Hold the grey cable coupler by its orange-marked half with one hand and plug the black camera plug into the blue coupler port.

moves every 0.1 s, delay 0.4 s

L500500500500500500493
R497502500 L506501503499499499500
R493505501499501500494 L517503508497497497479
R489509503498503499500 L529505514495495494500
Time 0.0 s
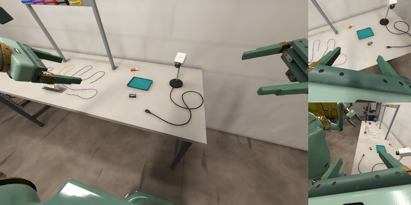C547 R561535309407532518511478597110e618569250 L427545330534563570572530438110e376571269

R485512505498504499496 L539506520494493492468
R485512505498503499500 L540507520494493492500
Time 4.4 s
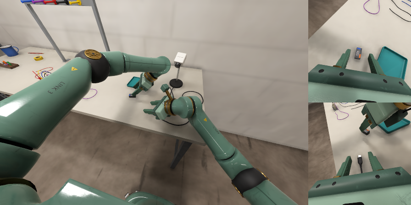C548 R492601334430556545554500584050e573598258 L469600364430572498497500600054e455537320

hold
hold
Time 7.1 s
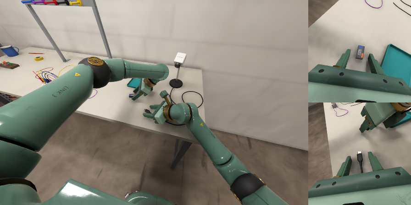C547 R491608334429554545554500584050e572601255 L468607363431572499499500600054e454543320

R500500499
R500500499500500500460 L500500500500500500460
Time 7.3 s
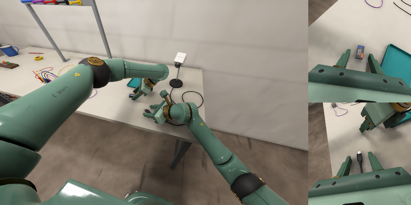C548 R491608334429555545554500584050e572601255 L468607363431572499499500600054e454542320

R499499499500500500460 L501500500500500500460
R499499499500500499460 L501501499500500500464
R499499500500500499483
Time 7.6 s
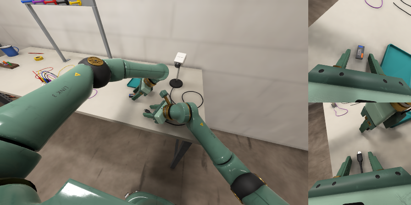C547 R491608334429555545554500584050e572601255 L468607363431572499499500600054e454542320

hold
hold
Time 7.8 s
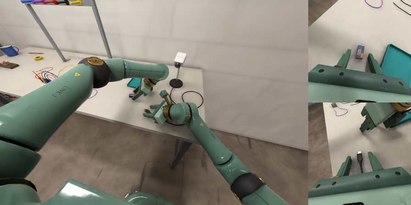C547 R491608334429555545554500584048e572601255 L468607363431572499499500600036e454543320

R500492499500499502500 L501489499500499496500
R500484499500499504500 L502477497500498492500
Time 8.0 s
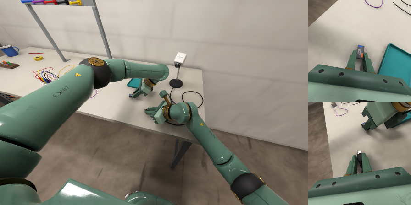C547 R491608333430555545554500584015e572601255 L468607364430572499499500600020e455543320

R500477498500498505500 L503471493499497488500
R502474496499497507500 L506473489498496485500
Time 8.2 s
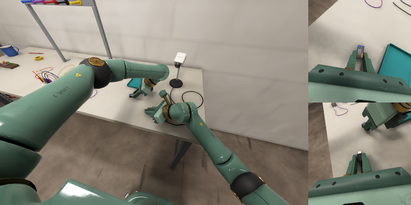C547 R490608334430555545554500584015e572601256 L468607363430572499499500600020e455543320

R505475496499496509500 L509478487498495483500
R508478495499496509500 L510482485498495482500
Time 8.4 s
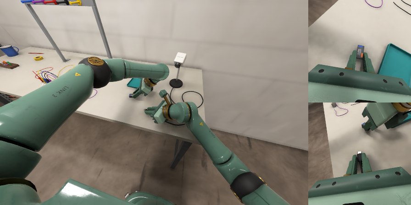C548 R490607333429555544553501585015e572601256 L468605363432573499498500600020e453541320

R509480494499496509500 L510484484498495482500
R509482494499496509500 L510483484498495482500
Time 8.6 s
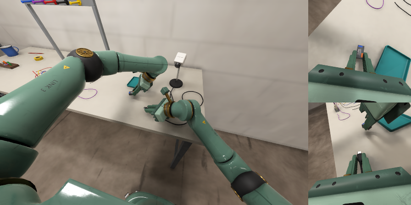C547 R490602333426552543552503585015e573600257 L469599362439579498497500600020e448536321

R510483494499496509500 L510483485498496482500
R511483494499497510500 L510483485499496482500
